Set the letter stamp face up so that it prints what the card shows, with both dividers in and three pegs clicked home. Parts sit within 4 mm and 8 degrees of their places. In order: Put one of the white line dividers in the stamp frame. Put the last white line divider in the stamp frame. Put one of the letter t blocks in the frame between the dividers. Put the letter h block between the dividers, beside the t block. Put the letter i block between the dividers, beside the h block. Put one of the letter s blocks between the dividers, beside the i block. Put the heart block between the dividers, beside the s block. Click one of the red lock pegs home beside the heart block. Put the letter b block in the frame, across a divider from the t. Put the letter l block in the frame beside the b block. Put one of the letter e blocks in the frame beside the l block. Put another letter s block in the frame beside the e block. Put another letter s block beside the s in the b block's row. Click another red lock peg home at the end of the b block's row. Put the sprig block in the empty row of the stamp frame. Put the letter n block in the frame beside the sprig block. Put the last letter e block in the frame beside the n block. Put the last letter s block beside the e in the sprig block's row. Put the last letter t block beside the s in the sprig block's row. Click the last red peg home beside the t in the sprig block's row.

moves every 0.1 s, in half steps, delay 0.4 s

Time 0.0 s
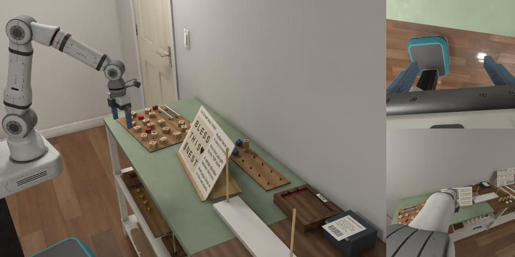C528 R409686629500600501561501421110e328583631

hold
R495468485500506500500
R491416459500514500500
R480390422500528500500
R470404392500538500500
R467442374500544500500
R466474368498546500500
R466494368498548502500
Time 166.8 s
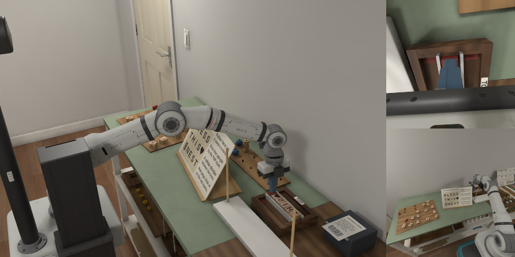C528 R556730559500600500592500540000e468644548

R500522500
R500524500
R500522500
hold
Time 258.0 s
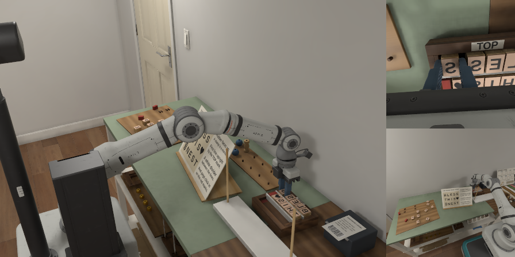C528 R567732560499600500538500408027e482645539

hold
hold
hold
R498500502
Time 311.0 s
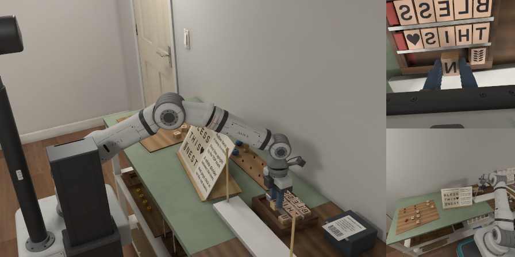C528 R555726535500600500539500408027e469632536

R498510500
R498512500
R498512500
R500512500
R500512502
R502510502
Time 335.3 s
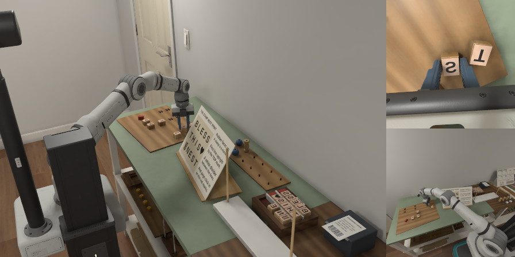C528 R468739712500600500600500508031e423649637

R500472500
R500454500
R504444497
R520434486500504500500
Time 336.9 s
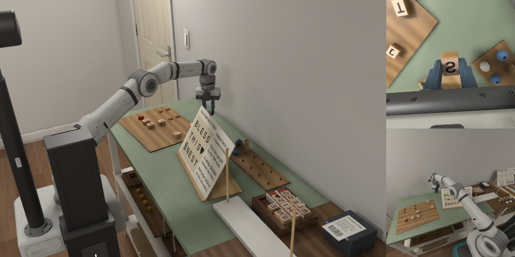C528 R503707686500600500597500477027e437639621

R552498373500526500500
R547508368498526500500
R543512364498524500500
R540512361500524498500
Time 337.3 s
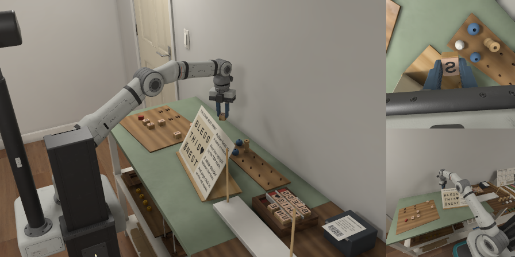C528 R516702668500600500592500462027e444634610

R538514359500526498500
R535514357500526500500
R535516357498526500500
R537516357498526500500
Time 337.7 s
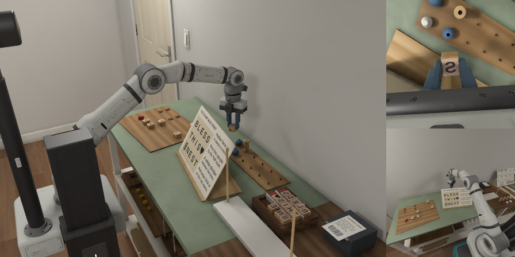C528 R527704638500600500583501444027e447626596

R537518357500526500500
R535520357500526500500
R533526358500526500500
R532528362498526500500
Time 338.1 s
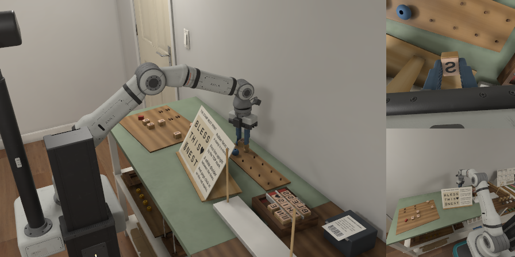C528 R534707609500600500571500430027e450621582

R530530362498524500500
R529536365500524500500
R527540369500524498500
R520544395500520498500
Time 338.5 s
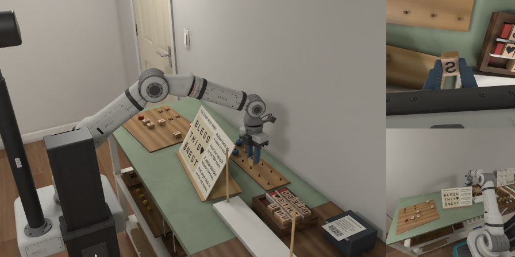C528 R541711584500600501559501419027e454622569

R513540427498514498500
R506534464498508500500
R502528489
R502516500
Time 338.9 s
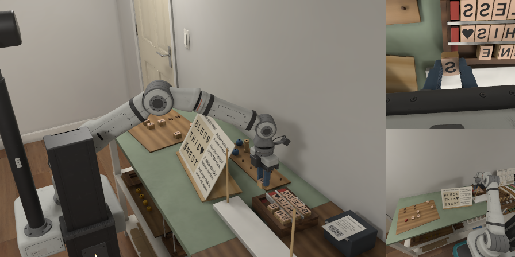C528 R547719554500600501542501409027e459628555

hold
hold
hold
R500502502
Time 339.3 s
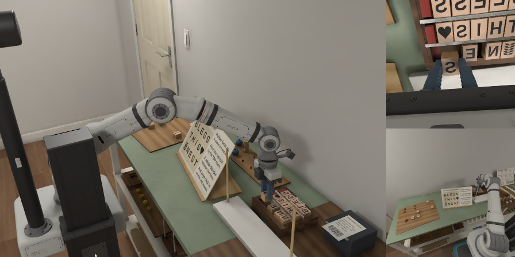C528 R548726547500600500538500407027e462633551

R501506504
R501510504
R503510506
R503510506
R505510503
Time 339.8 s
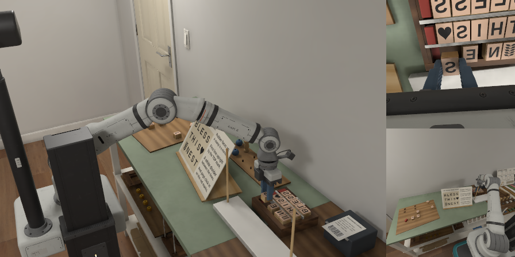C528 R549726547500600500538500408027e462633551

R505510503
R502510502
R500512502
R500512500
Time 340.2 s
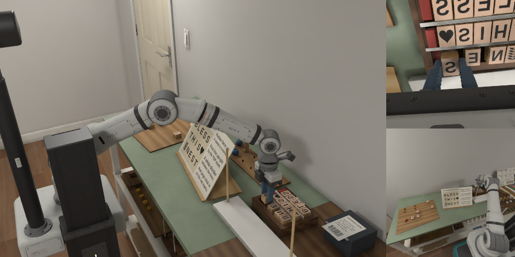C528 R549728548500600500538500407027e463635551

R502510500
R503508495
R503508493
R503508491
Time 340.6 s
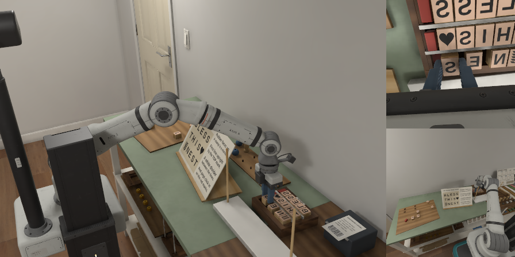C528 R550731548500600500538500408027e464636551

R503506491
R502504489
R503502491
hold
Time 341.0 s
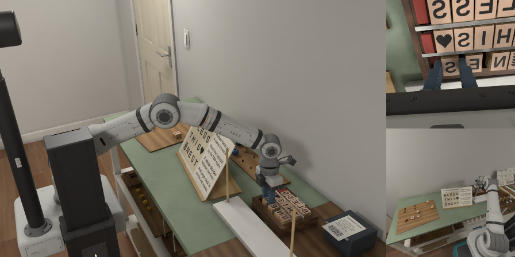C528 R550733547500600500538500408027e464638551

R502500498
hold
R500500500
hold
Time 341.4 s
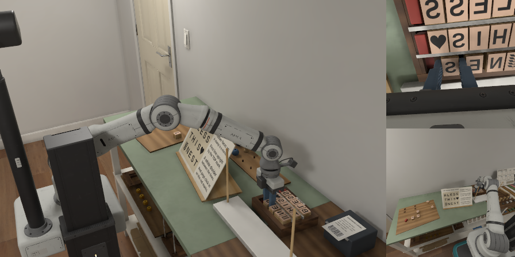C528 R551734546500600500538500408027e465639550

hold
R500500500500498500510
R500500500500498500504
hold
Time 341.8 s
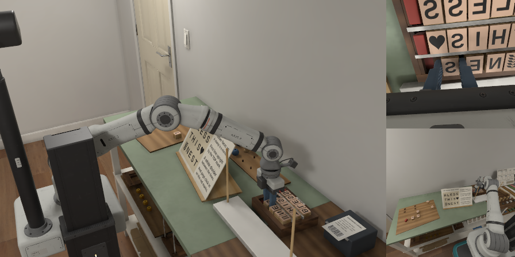C528 R551734545500600500538500408027e465640550

hold
hold
hold
R500494500
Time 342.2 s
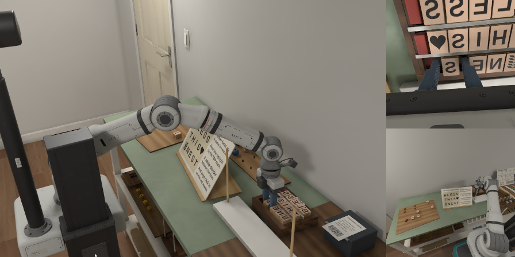C528 R551734545500600500539500408037e465640550

R500474500
R501452506500502500500
R503440528500510500500
R508442555500520500500
R508450592500532500500
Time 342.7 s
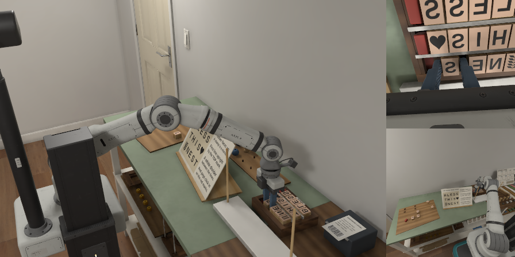C528 R551734545500600500539500408031e465639550

R505460617500540500500
R499468630500544500500
R493472633502544500500
R487470632502544500500
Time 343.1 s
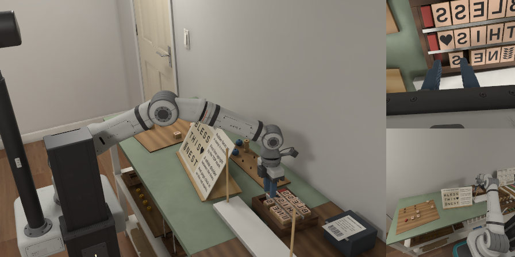C528 R552723550500600500533500405031e463635552

R482470627500542500500
R480476603500534500500
R483486572500524500500
R490494534502512500500
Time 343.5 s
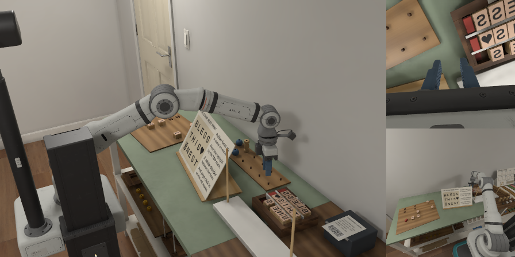C528 R552716575500600500504500400031e462635565

hold
hold
hold
hold
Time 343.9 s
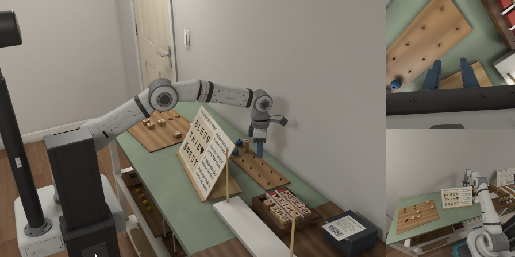C528 R548711596500600500480500402031e460633575

B504500500
B515500500
B529500501
B540500501
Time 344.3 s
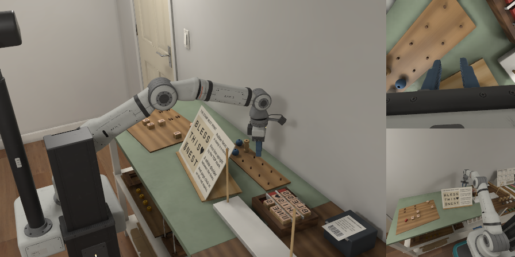C528 R548711598500600500478500402031e460633576

B544500502
B543500502
B535500503
B522500503
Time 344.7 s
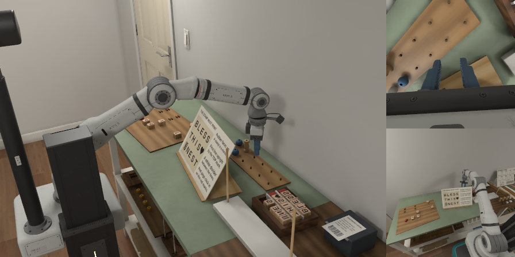C528 R546711603500600501478501402031e457633581

hold
hold
hold
hold
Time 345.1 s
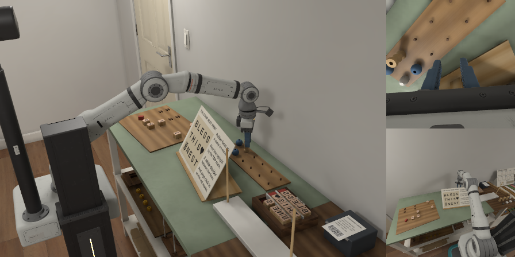C528 R538711618500600500478500402031e450633596

hold
hold
hold
hold
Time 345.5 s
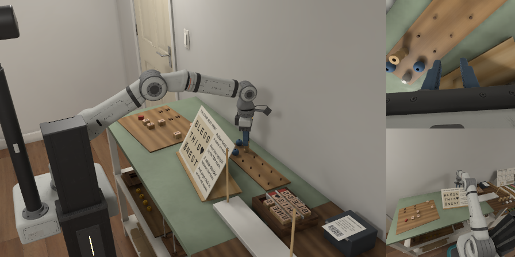C528 R538711620500600500478500402031e449633598

R493500528500510500500 B500500500
R486502557500520500500
R475504598500532500500
R469504619500540500500
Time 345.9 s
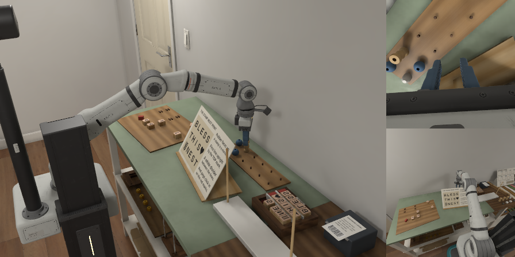C528 R538711620500600500478500402031e449633598

R463504633500546500500
R461504633500548500500
R461508631502548500500
R460510629502546500500
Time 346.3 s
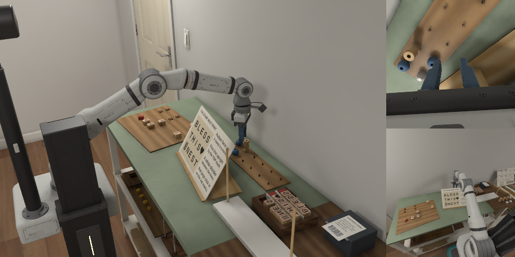C528 R534712634500600500463500407031e448633603

R460512629502546500500
R456514626500548500500
R448514619500548500500
R439512611500546500500
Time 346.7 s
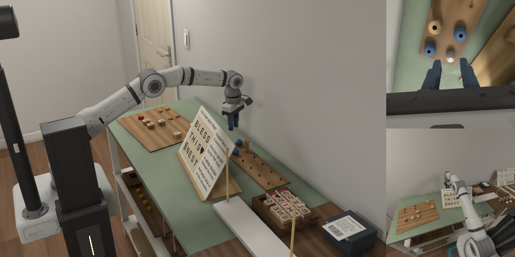C528 R526713660500600500434500424031e445638617

R429512600502546500500
R419514592502548500500
R409514583502548500500
R404514578500546500500
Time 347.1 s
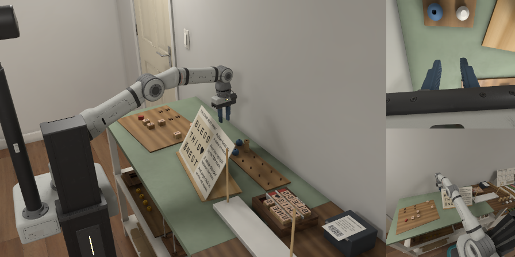C528 R517715685500600500413500450031e442648630

R399518573500546500500
R401522569502546500500
R416530554502538500500
R442534537500526500500
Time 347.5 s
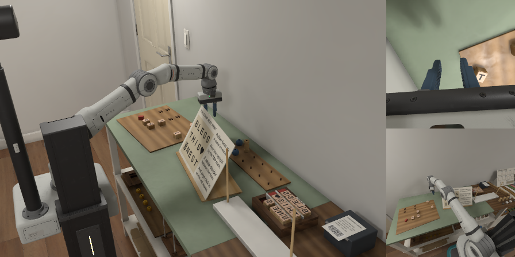C528 R500719703500600500402500481031e434646640

R471536517500514500500
R491530506
R498516500
R500506500
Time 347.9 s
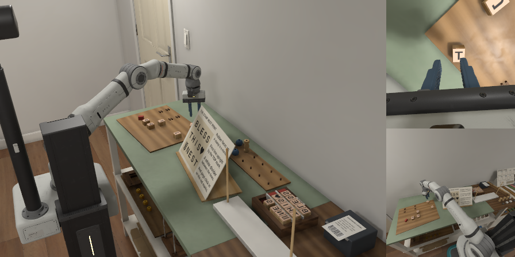C528 R483723715500600500400500507031e424641647

hold
hold
R500514500500500502505
R498530500
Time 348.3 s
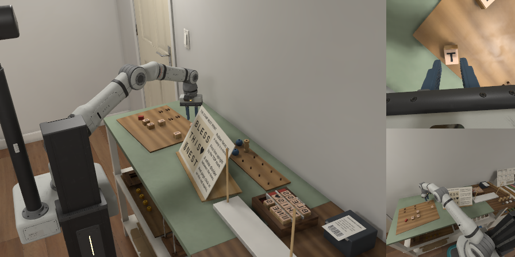C528 R479729717500600500401500514031e423642649

R498540500500498500500
R498536500
R500530500
R500526500
R500514500
